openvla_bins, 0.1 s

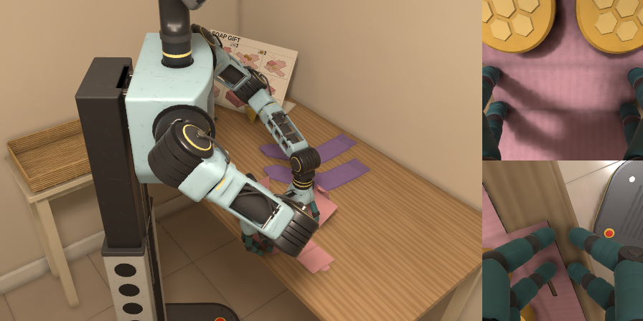R 62 250 1347, 24 79 56, -93 35 -9, 11, tips 19 -14 131, 19 13 131, -19 12 130, -19 -14 131. L 178 177 1457, -2 80 60, -61 -49 62, 111, tips 19 64 130, 19 -63 131, -19 -63 131, -19 65 130. Base. Camera 1032, 3 -79 -61

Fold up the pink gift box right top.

129 128 128 128 128 128 25 128 128 128 128 128 128 128 129 129 128 128 128 128 128 128 128 128 128 249 128 128 128 128 128 128 128 128 128 128 128 128 128 128 128
